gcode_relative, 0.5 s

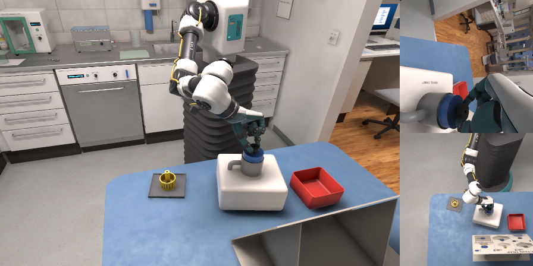R 573 -330 193, 53 13 -84, -23 97 0, 13, tips 14 28 124, 15 66 125, 6 45 63, -10 43 56, -22 42 51. Base. Camera 969 -798 623, -69 47 -55, 55 83 2

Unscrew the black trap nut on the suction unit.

G91 G1 X0.8 Y1.3 Z-0.7 A-0.2 B1.0 C-25.2 S19.8
M100 (thumb) 0.5 -15.5 3.5
M100 (index) -2.0 16.0 3.2
